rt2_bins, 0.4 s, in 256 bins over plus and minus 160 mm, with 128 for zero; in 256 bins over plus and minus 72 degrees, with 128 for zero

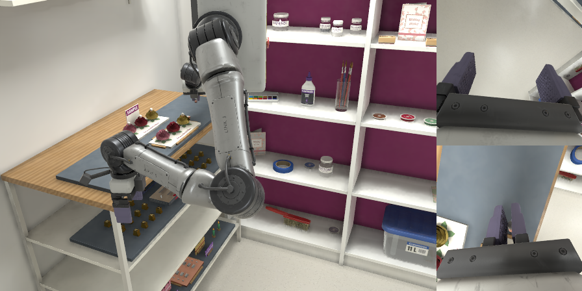R 209 -465 122, 5 -63 -78, -100 -7 -1, 11. L 267 363 112, 0 0 -100, 0 -100 0, 94. Base. Camera -79 1251 742, 10 -89 -45, -99 -10 -4

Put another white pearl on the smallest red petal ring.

0 147 170 130 95 124 177 255 128 128 128 128 128 128 0 128 128 128
